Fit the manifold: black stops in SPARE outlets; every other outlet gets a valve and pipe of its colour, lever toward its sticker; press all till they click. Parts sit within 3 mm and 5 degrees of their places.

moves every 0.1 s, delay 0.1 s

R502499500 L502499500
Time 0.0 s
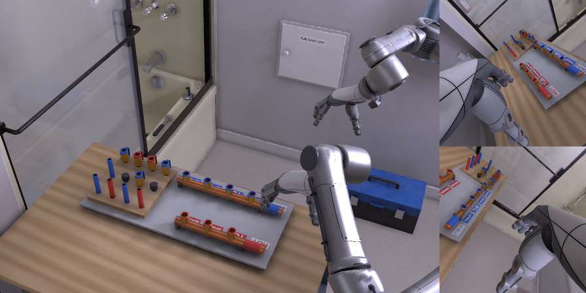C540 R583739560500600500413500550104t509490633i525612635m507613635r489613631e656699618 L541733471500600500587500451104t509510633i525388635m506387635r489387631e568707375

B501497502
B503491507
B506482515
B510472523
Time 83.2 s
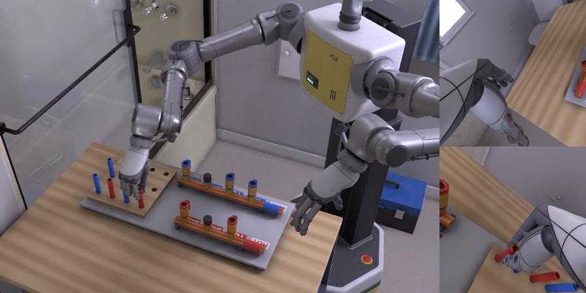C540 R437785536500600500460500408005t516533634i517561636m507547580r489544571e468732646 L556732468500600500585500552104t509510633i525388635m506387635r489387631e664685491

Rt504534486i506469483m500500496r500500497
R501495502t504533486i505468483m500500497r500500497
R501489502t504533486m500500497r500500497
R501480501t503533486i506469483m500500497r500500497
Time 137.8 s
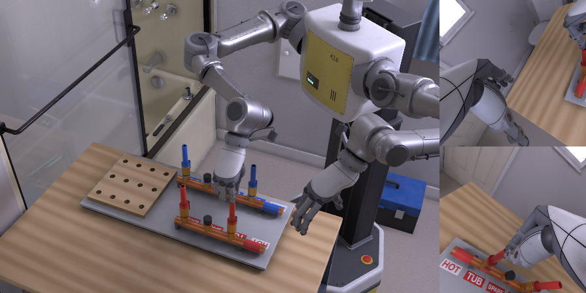C540 R506757504500600500460500409000t517542634i519554635m507547574r489545566e484708612 L556732468500600500585500552104t509510633i525388635m506387635r489387631e663685491

R501514502t502509497i501494497
R500518502t502510497i502491496
R499521501t502512497i501490496m500500499r500501499
R499521501t502514496i501489495m500500498
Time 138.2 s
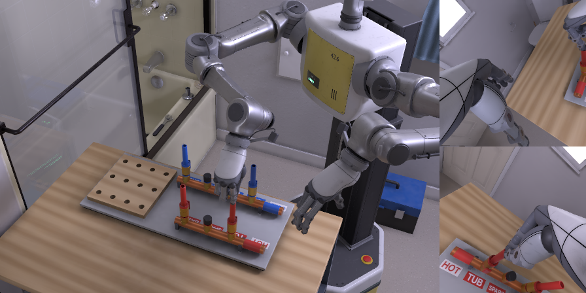C540 R506757504499600498460498409000t517542634i520553635m507547575r489544566e484709611 L556732468500600500585500552104t509510633i525388635m506387635r489387631e663686491

R499520502t503515496i501488495r500501498
R499513502t503516495i502486494m500500498
R499505502t503518495i502485494r500500498
R500499502t504519494i503483493m500500498
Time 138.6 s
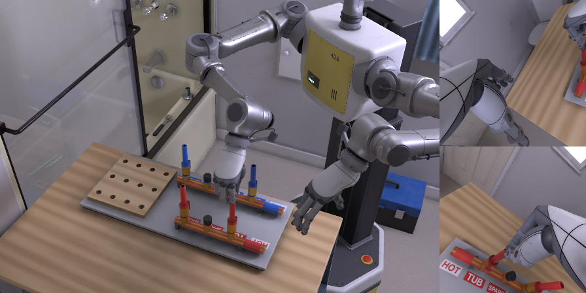C540 R506757503500600499460499409000t517543634i518554635m507547572r489545564e484709611 L556732468500600500585500552104t509510633i525388635m506387635r489387631e663687490

R501494502t502520494i503481492
R500490503t502521492i504480491m500501498r500501499
R498487504t501514496i502488496e499490502
R488486509t501509497i501493497m500500501r500500501
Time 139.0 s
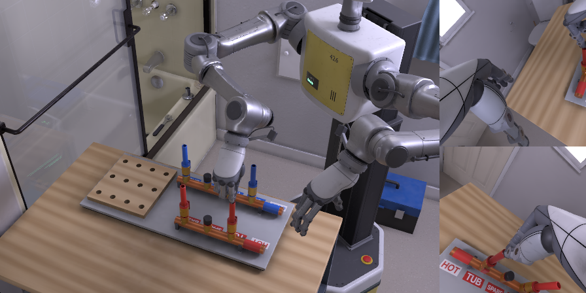C540 R506755504500600500459500409000t517544635i518554635m507548570r489545563e484707612 L556733468500600500585500552104t509510633i525388635m506387635r489387631e663686491

R475487513t502516494i503485494
R462493519t502516494
R453497523t502521491i503478490m500500499r500500499
R449499525t502520492i501478491m500501498r500501498
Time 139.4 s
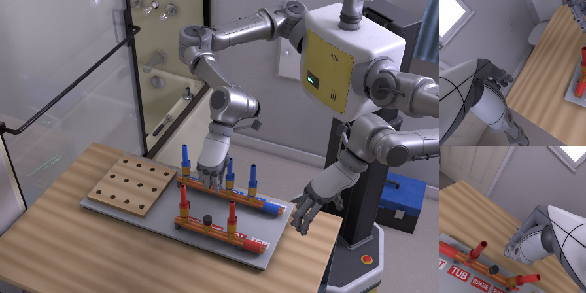C540 R490751511500600500459500409000t518546634i521556636m507548571r489545564e477705621 L556732468500600500585500552104t509510633i525388635m506387635r489387631e664685491

R452500524t503516494i500482493m500500497r500501497e486500526
R462504519t501507497i500491497m500500497r500501497
R474508513t500499499i497502500m500500499r500500499
R486510507m500499505r500498504
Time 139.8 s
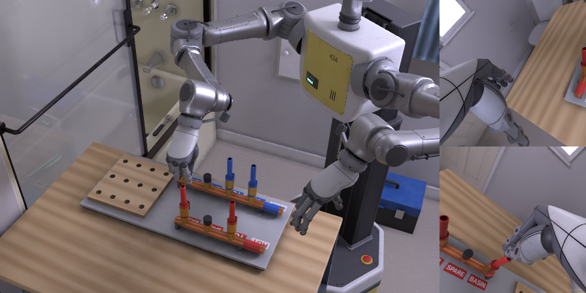C540 R474752518500600500460500408000t518545635i524554636m507548568r489546561e472705630 L556732468500600500585500552104t509510633i525388635m506387635r489387631e664685491

R495509504t501502499i498500500m500499508r500498507
R500509502t501504499m500499507
R501511501t501505498i500499499m500500504
R501512501t501506498i500497499m500501500
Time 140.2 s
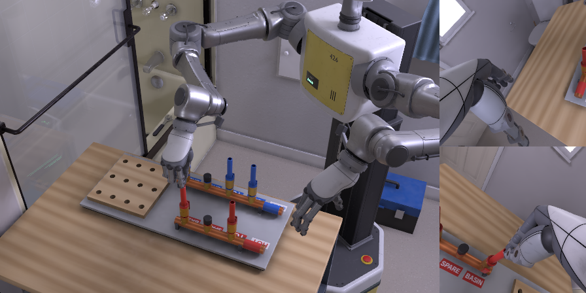C540 R472757519500600500460500409000t517543634i519556636m507547576r489544567e471708632 L556732468500600500585500552104t509510633i525388635m506387635r489387631e664685491

R501515502t502513496i501489496r500500499
R500519502t504521493i503481492m500500497r500500497
R500522502t505523491i504479490m500500497
R500522502i505476489m500500497r500501497
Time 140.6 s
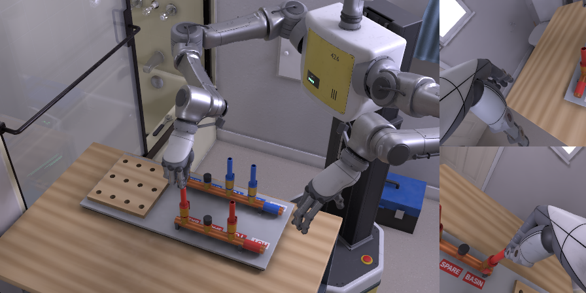C540 R472757519499600498460498409000t518544634i518555636m507547574r489544565e471710632 L556732468500600500585500552104t509510633i525388635m506387635r489387631e663686491

R499521501m500500497r500501497
R500514502t504522492m500500497r500501497
R500506502t503523492m500500497r500501497
R500500502t503523492m500501497r500501498
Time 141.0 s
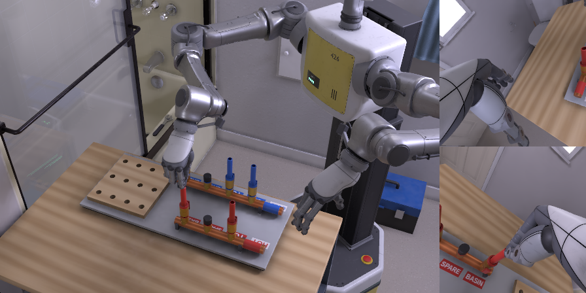C540 R472757519500600499460499409000t518545634i518555635m507548570r489546561e471709631 L556733468500600500585500552104t509510633i525388635m506387635r489387631e663687490

R501496502t503523491i505476489
R501495502t502519493i503483493
Rt503523490i505476489
Rt501515495i502486495m500500501r500500501
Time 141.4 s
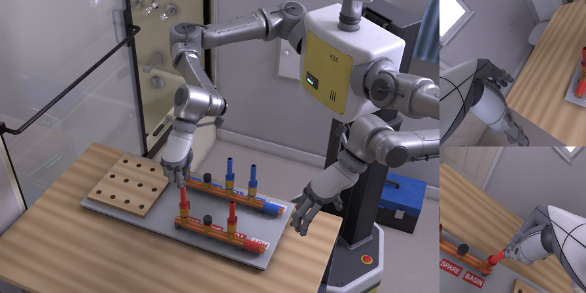C540 R471756519500600500459500409000t518545635i519555636m507548568r489546560e471709632 L556733468500600500585500552104t509510633i525388635m506387635r489387631e663686491

Rt501515495m500500502r500499502
Rt501514495
Rt501505499i501497499m500499503r500499503
Rt500502499i500499500m500499506r500499505
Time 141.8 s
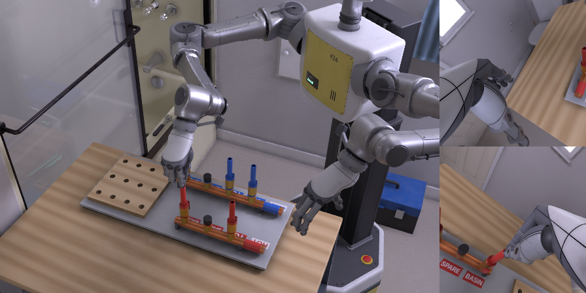C540 R472756519500600500459500409000t517544635i518555635m507548570r489545562e471708632 L556732468500600500585500552104t509510633i525388635m506387635r489387631e664685491

R501498502i500499500r500499506
R501493502t499497500i499505501m500500505
R500486502t498486500i499516502m500500504r500499504e502488496
R500477501t496476499i498526500m500500504r500499503e502484498
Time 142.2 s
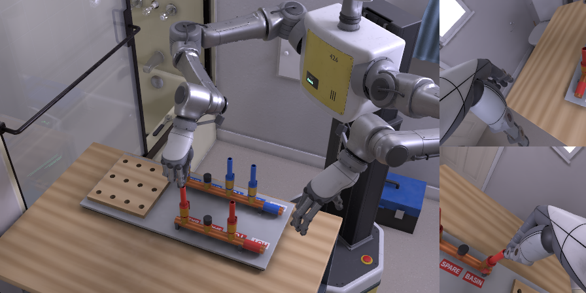C540 R472754519500600500459500409000t517542635i518558636m507547576r489544568e471708632 L556732468500600500585500552104t509510633i525388635m506387635r489387631e664685491

R501468501t497478499i499523499m500500503
R501465502
R500465502
R500470502
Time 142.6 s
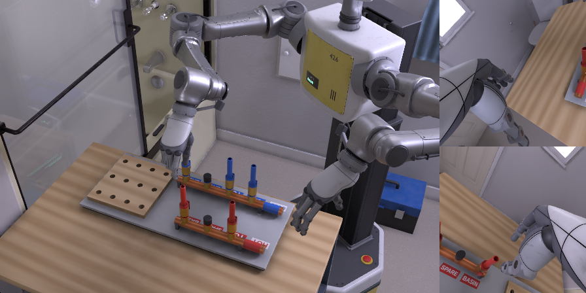C540 R472741519500600500459500409030t513519634i516583636m507547580r489543571e472700631 L556732468500600500585500552104t509510633i525388635m506387635r489387631e664685491

R501477501
R500486502
R500491502
hold
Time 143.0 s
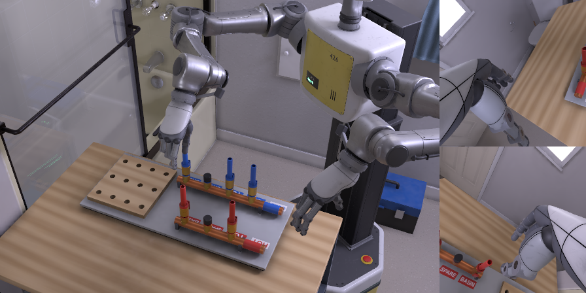C540 R472733519500600500459500409031t513518634i516584636m507547580r489543571e473695631 L556732468500600500585500552104t509510633i525388635m506387635r489387631e664685491

hold
hold
hold
R500502507500500499500
R499505514499499498500t500497500i500503500
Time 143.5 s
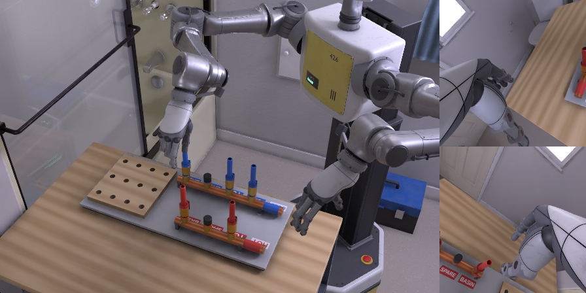C540 R472732519500600500459500409031t513518634i516584636m507547580r489543571e473694631 L556732468500600500585500552104t509510633i525388635m506387635r489387631e664685491

R496510526497499493500t499496500i500504500e488510525
R493515538496499489500
R491519545495499486500
R491521548494499484500
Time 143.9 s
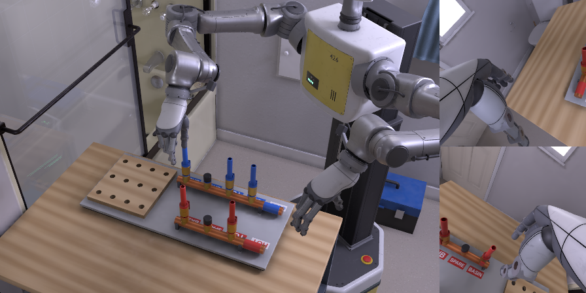C540 R470738531511599496461500408037t513514634i516587636m507547580r489543571e468699643 L556732468500600500585500552104t509510633i525388635m506387635r489387631e664685491

R492521549495498484500
R492522548495498484500
R492524546495499484500
R493527543495499486500e501524545
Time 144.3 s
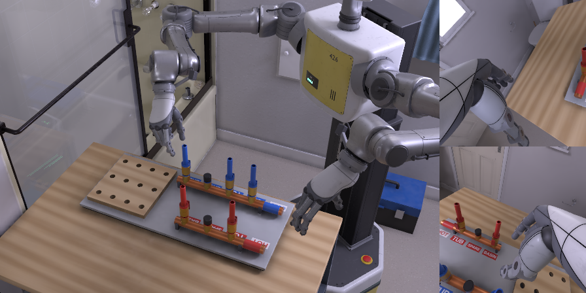C540 R467747550534593488463502407037t513514634i516587636m507547580r489543571e463710666 L556732468500600500585500552104t509510633i525388635m506387635r489387631e664685491

R494533536496499489500e503523536
R495538528498499492500e504523526
R497538519
R499531512
